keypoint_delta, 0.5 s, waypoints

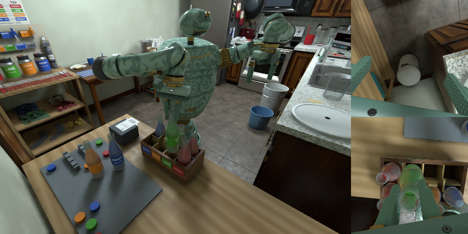R -14 335 507, -8 98 -19, -93 0 38, 26. L 386 266 723, 0 100 0, 94 0 34, 110. Base. Camera 615, 0 55 83, 100 0 0

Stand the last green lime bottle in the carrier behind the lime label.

R500569502477499509524499490 L500500500 B500500500
